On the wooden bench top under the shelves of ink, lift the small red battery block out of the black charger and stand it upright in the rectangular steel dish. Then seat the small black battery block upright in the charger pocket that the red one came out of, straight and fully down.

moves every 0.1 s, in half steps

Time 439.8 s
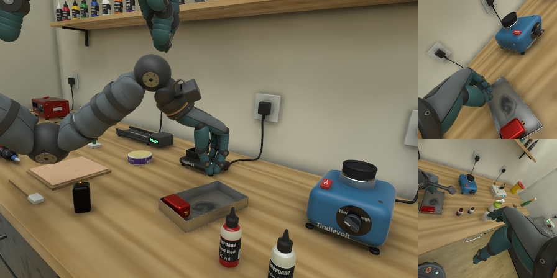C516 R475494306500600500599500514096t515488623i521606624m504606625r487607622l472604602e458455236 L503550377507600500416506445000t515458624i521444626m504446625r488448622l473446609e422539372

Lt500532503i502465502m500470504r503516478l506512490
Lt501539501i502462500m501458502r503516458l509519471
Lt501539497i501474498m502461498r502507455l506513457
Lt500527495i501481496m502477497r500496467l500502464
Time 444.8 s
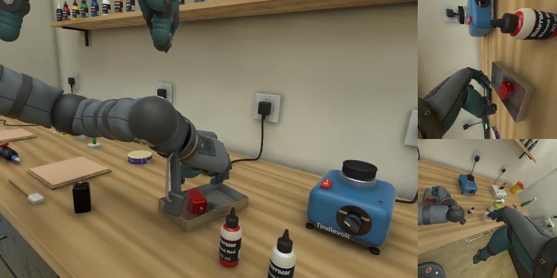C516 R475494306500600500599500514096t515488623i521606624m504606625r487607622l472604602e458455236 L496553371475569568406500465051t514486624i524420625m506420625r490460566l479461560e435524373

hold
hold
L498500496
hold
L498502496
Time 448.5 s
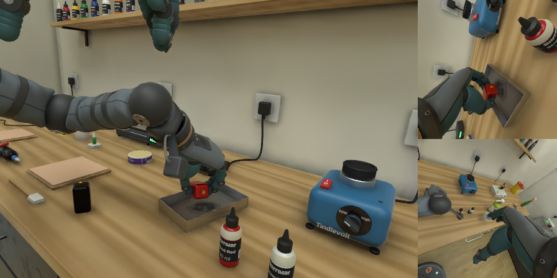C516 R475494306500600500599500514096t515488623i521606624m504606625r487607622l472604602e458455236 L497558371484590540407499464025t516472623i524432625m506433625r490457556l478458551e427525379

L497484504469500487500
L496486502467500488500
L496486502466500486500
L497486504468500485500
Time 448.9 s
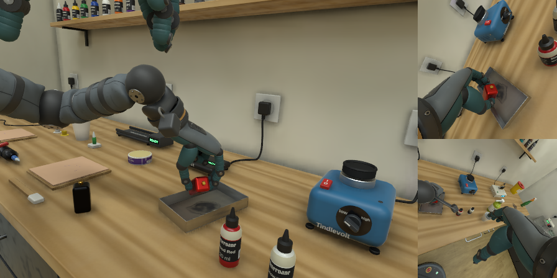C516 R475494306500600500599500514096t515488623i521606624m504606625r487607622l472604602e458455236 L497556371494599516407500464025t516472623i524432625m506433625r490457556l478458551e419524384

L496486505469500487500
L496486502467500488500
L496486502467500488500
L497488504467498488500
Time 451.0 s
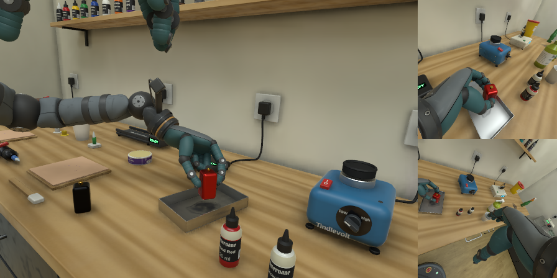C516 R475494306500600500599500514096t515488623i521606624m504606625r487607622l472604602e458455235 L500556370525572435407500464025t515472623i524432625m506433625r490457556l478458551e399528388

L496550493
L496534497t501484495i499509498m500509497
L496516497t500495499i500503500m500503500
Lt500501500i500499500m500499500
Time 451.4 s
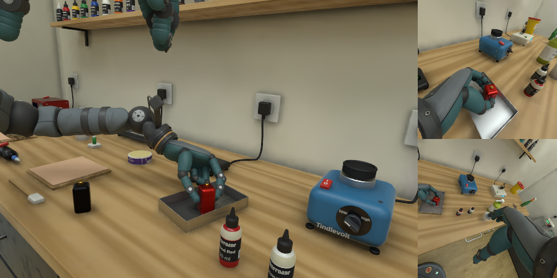C516 R475494306500600500599500514096t515488623i521606624m504606625r487607622l472604602e458455235 L500562370526572435407501464026t515473624i524432625m506432625r490457556l478458551e398531386

Lt500501500i500498500
Lt500501500i500498500m500498500
Lt500502500i500498500m500498500
Lt500507500i500494500m500494500r500501502l500501501
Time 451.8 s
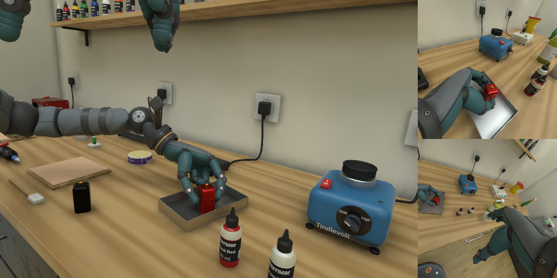C516 R475494306500600500599500514096t515488623i521606624m504606625r487607622l472604602e458455235 L500563370525572435407500464031t515475624i524429625m506430625r490457556l478458551e398531386

Lt500508500m500494500r500503503l501503503
Lm500495500r500502506l500501504
Li500498500r500501504l500501503
L499494498t500503500i500498500m500498500r500500503l500500506
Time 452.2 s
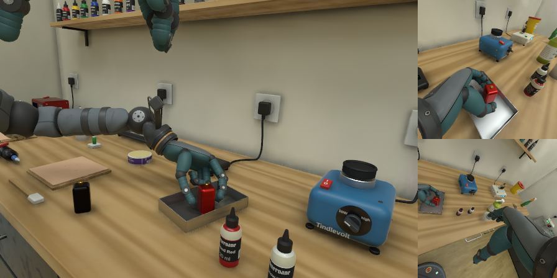C516 R475494306500600500599500514096t515488623i521606624m504606625r487607622l472604602e458455235 L500563370525572435407500464043t515482624i524424625m506424625r490460561l478460554e398531386

L499466498t500504500i500495500m500496500r500500502
L498434496r500500502
L496428497r500500502
L496440497r500500502l501500501
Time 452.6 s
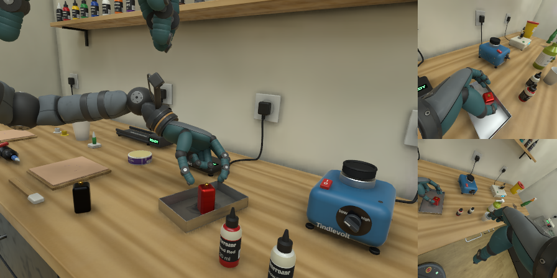C516 R475494306500600500599500514096t515488623i521606624m504606625r487607622l472604602e458455235 L500550370525572435407500464051t515486624i524420625m506420625r490460564l478461559e398527389

L498466496r500500502
L499488498r500500502
hold
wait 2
Lt500503501i500496501m500498500r500500501
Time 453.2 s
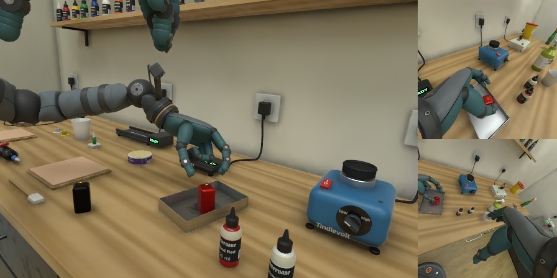C516 R475494306500600500599500514096t515488623i521606624m504606625r487607622l472604602e458455235 L501548370525572435407500464051t515486624i524420625m506420625r490460566l479461560e399525390

Lt500511502i499488502m500492501r500502512l500501504
Lt500519501i498482501m499483501r498488541l501500525
Lt500522499i497483499m498478500r497454554l497477546
Lt500516497i498487497m498482499r496436542l491443541
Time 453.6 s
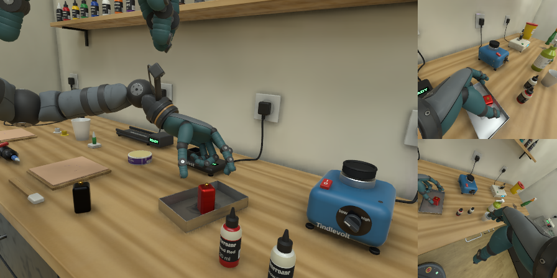C516 R475494306500600500599500514096t515488623i521606624m504606625r487607622l472604602e458455235 L501548370525572435407500464086t515504625i522402626m505404626r488450606l480461586e399525390

L496498497t500508498r499445516l492440520
Lr501476500l496459498
Lr501489498l500483493
Lm500499500l500492496
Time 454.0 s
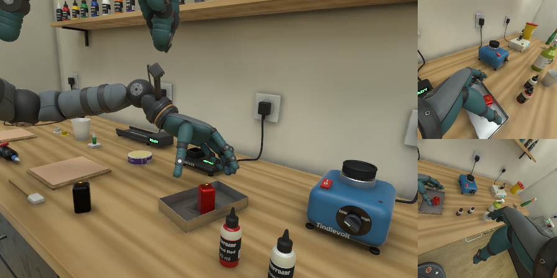C516 R475494306500600500599500514096t515488623i521606624m504606625r487607622l472604602e458455235 L500548370525572435407500464096t515512623i521395624m504394625r488398622l472401605e399525390

L494496497t500497501i500507501m500503500r500502500l500504502
L469484496t500491501i500513501m500509500r500511500l500510505
L445474494501502497500t500489501i500516501m500512500r500512500l501510504
L444480491509514495500t500488500i500513500m500512500r500511500l501510503e455464517
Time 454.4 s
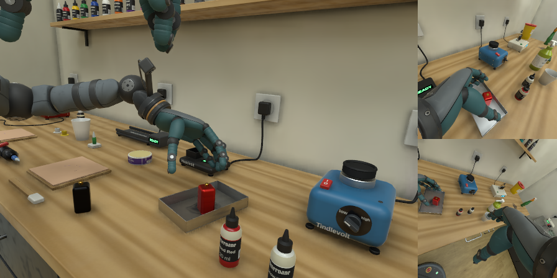C516 R475494306500600500599500514096t515488623i521606624m504606625r487607622l472604602e458455235 L495545370526572435407501464085t515504625i521407625m504402625r488404622l472408608e392521392

L452490491514526493500t500489500i500513500m500512500r500511500l500508501
L459496494516532492500t500488500i500506500m500512500r500511500l500507501
L461498493516532492500t500494500i500505500m500511500r500505500l500504500
L461498493517532494500t500495500m500505500r500505500
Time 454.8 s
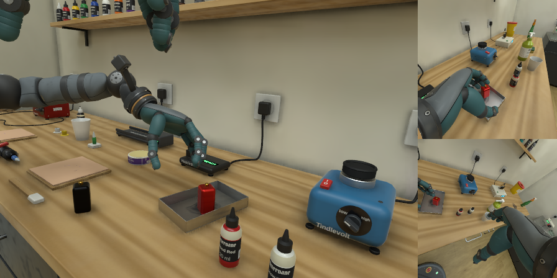C516 R475494306500600500599500514096t515488623i521606624m504606625r487607622l472604602e458455235 L485544369517578439402510486059t515491624i521418625m504417625r488416622l472416609e387518393

L458498493517534494500t500496500m500503500
L456498493516534492500t500497500i500502500
L458498493516532492500t501489500i500506500m500503500
L458498493516532492500t500499500i500501500m500501500
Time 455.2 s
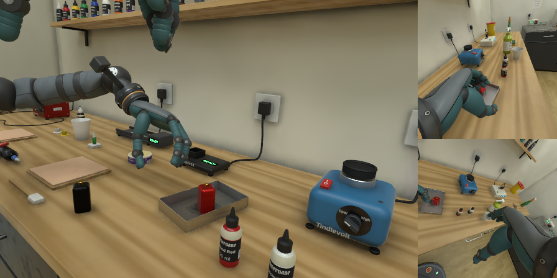C516 R475494306500600500599500514096t515488623i521606624m504606625r487607622l472604602e458455235 L476544368507584447402516512051t515487624i521421625m504420625r488419622l473417609e384520392

L458498493516532492500i500499500
L457498491519532493500
L457496491519532493500i500498500
L458498493516532492500
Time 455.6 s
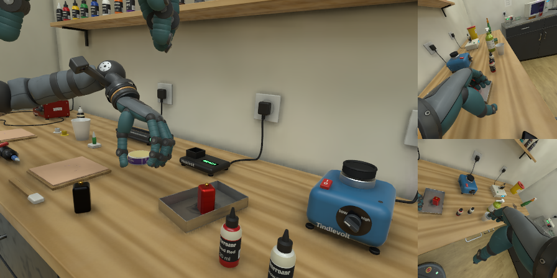C516 R475494306500600500599500514096t515488623i521606624m504606625r487607622l472604602e458455235 L467544367501591458409519538052t515487624i521420625m504420625r488419622l473417609e382521391

L458498493516532492500
L457498491517532494500
L457500491517532494500
L459502490516532492500
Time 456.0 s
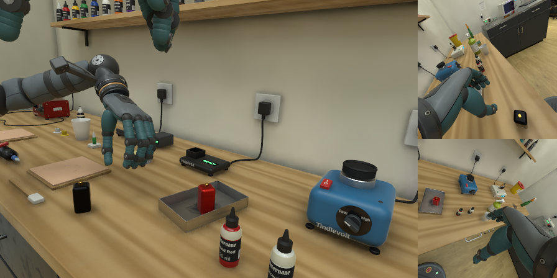C516 R475494306500600500599500514096t515488623i521606624m504606625r487607622l472604602e458455235 L458544366498595469422518561052t515487624i521420625m504420625r488419622l473417609e380522391

L460504492516532492500
L458506493517532494500
L458508493517532494500
L458510493517532494500
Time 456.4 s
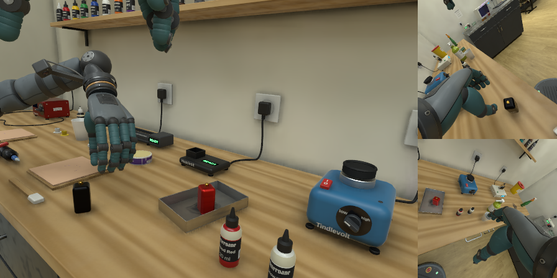C516 R475494306500600500599500514096t515488623i521606624m504606625r487607622l472604602e458455235 L449546366498598482441513579052t515487624i521420625m504420625r488419622l473417609e378524389

L458510493516532492500
L460510492516532492500
L461508491515530494500
L474504493510518497500
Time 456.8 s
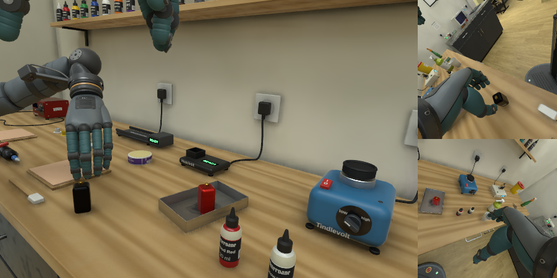C516 R475494306500600500599500514096t515488623i521606624m504606625r487607622l472604602e458455235 L441548365501600495462505592052t515487624i521420625m504420625r488419622l473417609e375526387

hold
L499500498
hold
hold
